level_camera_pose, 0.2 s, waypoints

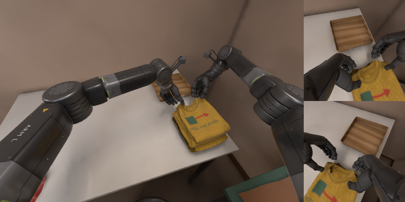R 234 455 477, -23 73 -65, -38 54 75, 44, tips 15 17 124, 21 76 125, 4 76 125, -13 77 121, -28 79 110. L 135 455 437, 61 73 -32, 23 -54 -81, 44, tips 15 -17 124, 21 -77 126, 4 -76 125, -12 -77 122, -27 -79 109. Base. Head 0 42. Camera 1349, 0 72 69, 100 0 0
R559614369477573435462554575044t500500500i500500500m500500500r500500500l500500500 L534614359561573468523446419044t500500500i500500500m500500500r500500500l500500500 B500500500 E500500

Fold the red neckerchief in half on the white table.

R557614373476575439461550577044m500499500 L532614362559575471524449417044t500500501 E499500
